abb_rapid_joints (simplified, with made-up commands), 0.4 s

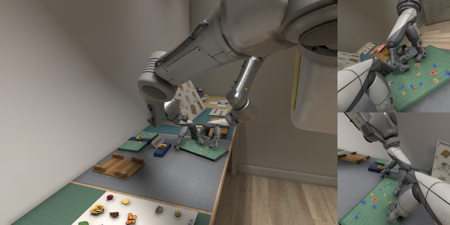R joints 64 72 -113 128 163 52 -42, 471 -278 21, 19 32 -93, 98 -8 17, 12, tips 16 30 122, 18 71 124, 7 47 80, -11 44 71. L joints 80 -6 -118 38 -19 35 100, 557 -272 14, 0 0 -100, 16 99 0, 104, tips 8 16 129, 24 -119 131, 6 -119 131, -11 -120 127. Torso joints 785. Camera 97 542 426, 55 -79 -27, -83 -56 -4
T_ROB_R: MoveAbsJ [63.9,72.0,-112.7,128.3,163.5,51.7,-41.7], v10, fine, tool0;
T_ROB_R: g_MoveTo 12.3;
T_ROB_R: Set_thumb [16.3,30.3,122.4];
T_ROB_R: Set_index [17.7,70.9,123.9];
T_ROB_R: Set_middle [7.0,46.8,80.2];
T_ROB_R: Set_ring [-10.9,43.8,71.3];
T_ROB_L: MoveAbsJ [79.8,-5.5,-117.6,37.5,-18.7,35.1,100.3], v10, fine, tool0;
T_ROB_L: g_MoveTo 103.7;
T_ROB_L: Set_thumb [8.2,15.8,129.4];
T_ROB_L: Set_index [24.5,-119.0,130.9];
T_ROB_L: Set_middle [6.4,-119.2,131.4];
T_ROB_L: Set_ring [-11.0,-120.1,127.4];
Set_torso [784.5];

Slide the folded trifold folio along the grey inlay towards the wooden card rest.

T_ROB_R: g_MoveTo 12.2;
T_ROB_R: Set_thumb [16.1,30.2,122.5];
T_ROB_R: Set_index [17.6,70.5,123.4];
T_ROB_R: Set_middle [7.0,46.8,80.3];
T_ROB_R: Set_ring [-10.9,43.6,71.7];
T_ROB_L: MoveAbsJ [80.0,-5.5,-117.4,37.9,-18.9,34.8,100.0], v10, fine, tool0;
T_ROB_L: g_MoveTo 103.2;
T_ROB_L: Set_thumb [8.2,14.4,131.2];
T_ROB_L: Set_index [24.5,-115.9,133.2];
T_ROB_L: Set_middle [6.4,-116.1,133.8];
T_ROB_L: Set_ring [-11.0,-117.2,128.9];
